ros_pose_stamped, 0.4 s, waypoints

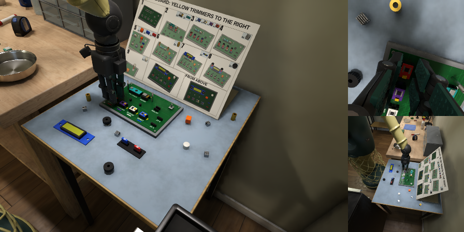R 701 -64 46, -1 0 -100, 95 31 -1, 21. Base. Camera 474 -584 494, 50 52 -70, 77 -63 9
pose: {position: {x: 0.7008, y: -0.0638, z: 0.0465}, orientation: {x: -0.586, y: -0.810, z: 0.002, w: 0.004}}
gripper: {position: 0.0213}
base: {forward: 0.0000, left: 0.0000, turn_left: 0.000}

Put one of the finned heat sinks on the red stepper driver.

pose: {position: {x: 0.6624, y: -0.0539, z: 0.0586}, orientation: {x: -0.369, y: -0.930, z: 0.003, w: 0.003}}
